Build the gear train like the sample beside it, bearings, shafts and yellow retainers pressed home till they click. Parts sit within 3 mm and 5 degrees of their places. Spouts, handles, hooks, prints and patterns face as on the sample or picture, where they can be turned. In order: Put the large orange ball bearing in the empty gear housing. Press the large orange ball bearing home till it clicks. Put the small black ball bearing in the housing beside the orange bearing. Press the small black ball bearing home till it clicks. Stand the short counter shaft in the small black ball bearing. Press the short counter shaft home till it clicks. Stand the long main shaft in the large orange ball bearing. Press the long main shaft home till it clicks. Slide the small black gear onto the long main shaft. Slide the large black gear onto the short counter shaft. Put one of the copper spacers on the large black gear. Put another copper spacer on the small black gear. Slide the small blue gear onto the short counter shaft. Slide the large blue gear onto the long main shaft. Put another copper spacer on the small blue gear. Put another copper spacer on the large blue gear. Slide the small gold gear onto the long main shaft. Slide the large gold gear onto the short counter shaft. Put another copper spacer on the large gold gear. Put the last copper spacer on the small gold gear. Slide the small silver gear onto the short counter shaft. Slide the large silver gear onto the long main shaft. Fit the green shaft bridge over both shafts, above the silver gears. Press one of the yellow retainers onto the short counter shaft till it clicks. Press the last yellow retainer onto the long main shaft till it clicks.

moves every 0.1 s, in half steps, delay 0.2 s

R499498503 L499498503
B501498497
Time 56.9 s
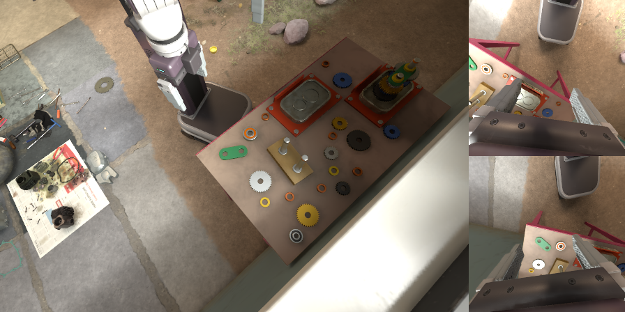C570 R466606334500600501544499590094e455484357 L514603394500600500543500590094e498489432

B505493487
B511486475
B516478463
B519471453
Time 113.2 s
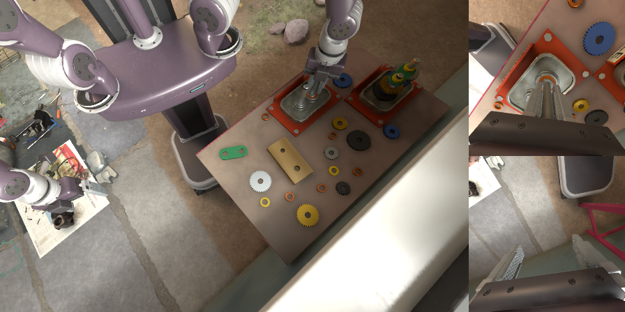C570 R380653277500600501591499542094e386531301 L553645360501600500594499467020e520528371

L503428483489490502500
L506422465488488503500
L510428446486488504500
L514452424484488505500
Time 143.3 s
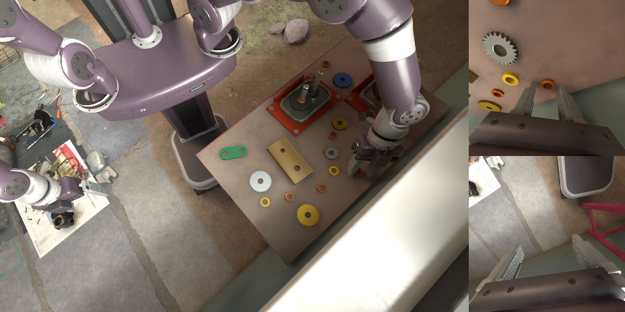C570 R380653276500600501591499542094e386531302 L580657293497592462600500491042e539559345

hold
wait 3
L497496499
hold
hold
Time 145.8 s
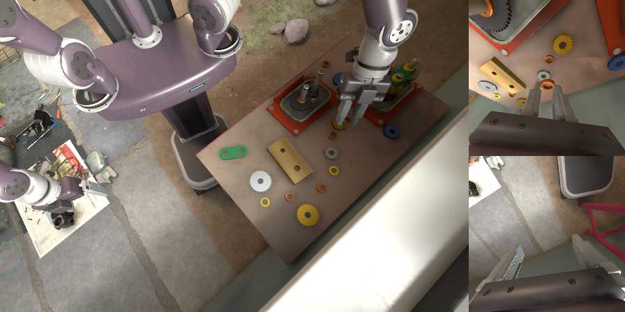C570 R380653277500600501591499542094e386531302 L566633326496592461599499487025e523532367

L460450589
L463460585503504501500
L468476574
L476494554
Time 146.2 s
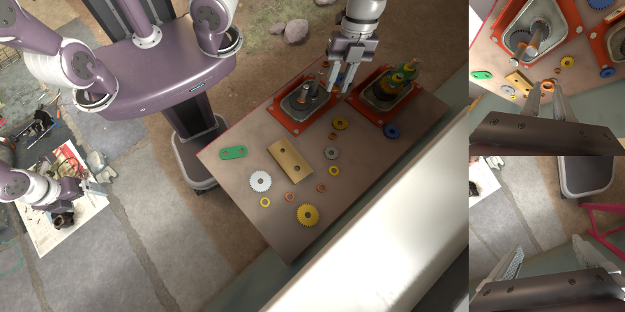C570 R380653277500600501591499542094e386531302 L557622345496592461599499486025e510523378

L487508530501502502500
L494512513
L499506506
hold
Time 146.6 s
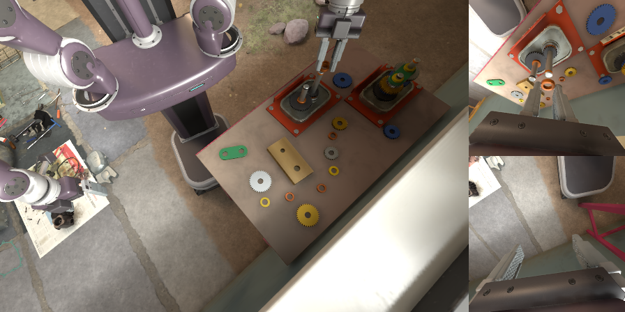C570 R380653277500600501591499542094e386531302 L552620357495592462599499484025e505520382

hold
L499508503
L499516503
L501514502
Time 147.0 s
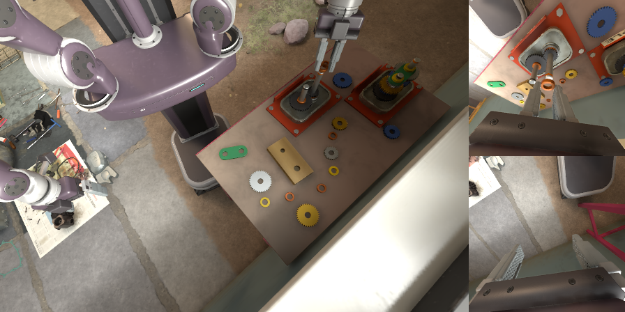C570 R380653277500600501591499542094e386531302 L552621357494593462599499484025e505521383

Re501500502 L501510502e514498500
L498508501
L498506501
hold
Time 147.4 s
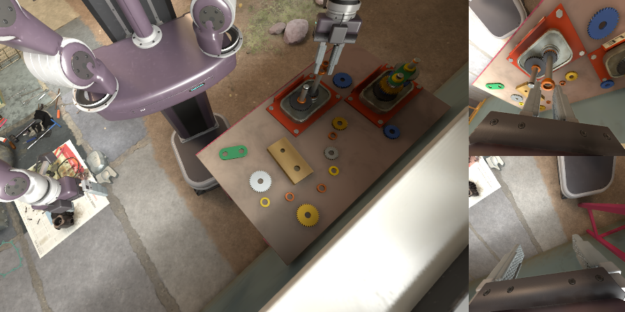C570 R380653277500600501591499542094e386531302 L552624358494592462599499484025e508521383

hold
hold
L500510500
L500526500
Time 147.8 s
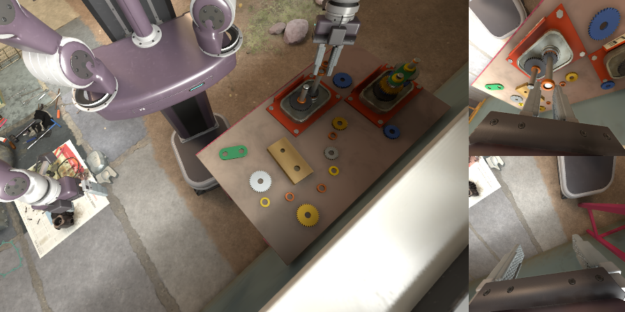C570 R380653277500600501591499542094e386531302 L552625358494592462599499484025e508521382

L499540503
L501550502
L500554500
L498552501
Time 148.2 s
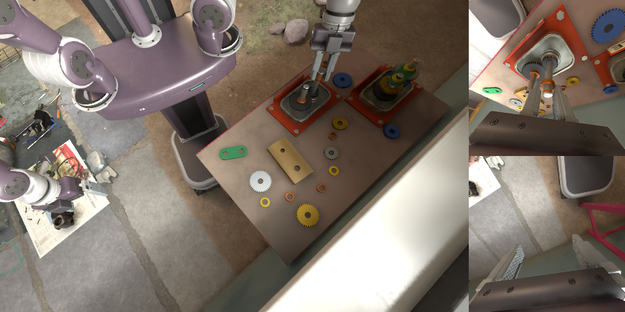C570 R380653277500600501591499542094e386531302 L552632358494592462599499484025e512524382

L498546501
L498538501
L498524501
L500514500
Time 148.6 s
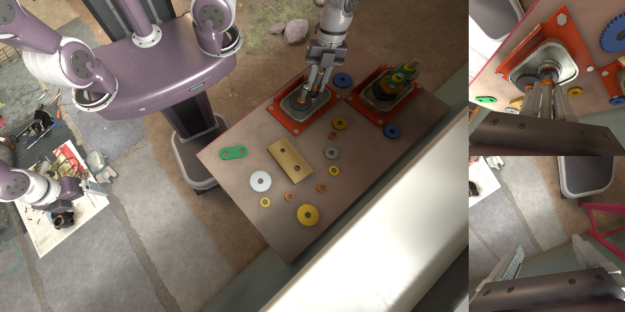C570 R380653277500600501591499542094e386531302 L552643357494592462599500484025e519530382

hold
L498500501
hold
hold
L500498500500500500535
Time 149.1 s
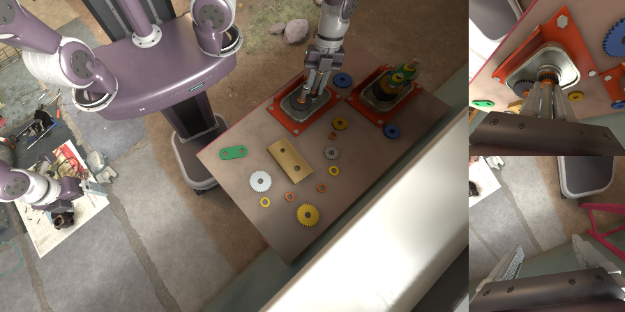C570 R380653277500600501591499542094e386531302 L552646357495592462599499484025e522533382

hold
hold
hold
L499498503
L499488503
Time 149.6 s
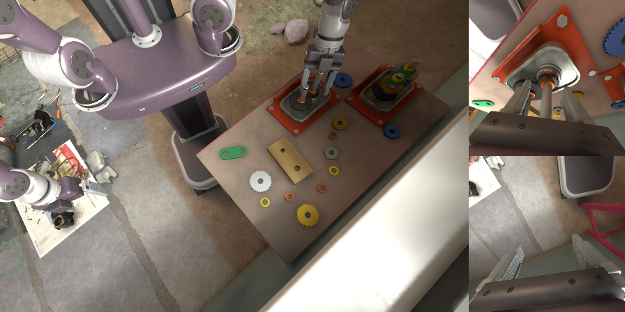C570 R380653277500600501591499542094e386531302 L552646357494592462599499484060e522533382

L500472500500498500500
L500446500503490501500
L503424501504480499500
L506412501506472501500
